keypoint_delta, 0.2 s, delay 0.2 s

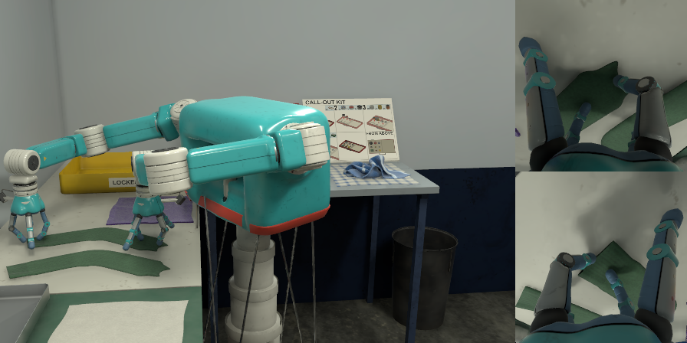R -623 555 1350, 1 100 -1, 92 0 40, 25, tips 0 -19 123, 92 0 112, 0 19 123, -92 0 112. L -294 554 1339, 0 100 0, 86 0 -51, 50, tips 0 32 123, 92 0 112, 0 -32 123, -92 0 112. Base. Camera 573, 0 26 97, 100 0 0

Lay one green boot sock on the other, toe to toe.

R500507500496499498504499501t500500500i504500496m500500500r496500496 L500505500495501501503501497t500499500i504500496m500500500r496500496 B500500500
